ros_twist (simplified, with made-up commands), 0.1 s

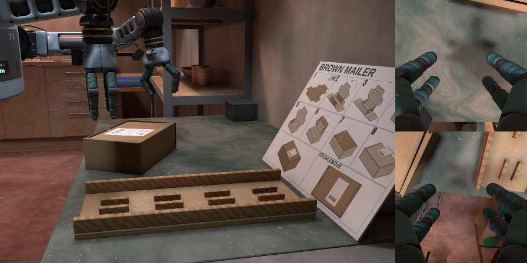R 451 -309 176, 0 0 -100, 28 -96 0, 61, tips 19 -39 131, 19 39 131, -19 38 131, -19 -38 131. L 558 88 166, 17 -3 -98, -97 17 -17, 60, tips 19 38 131, 19 -38 131, -19 -38 131, -19 38 131. Base. Camera 614 -1045 306, 5 97 -24, 100 -5 0

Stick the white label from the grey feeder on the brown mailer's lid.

finished: true
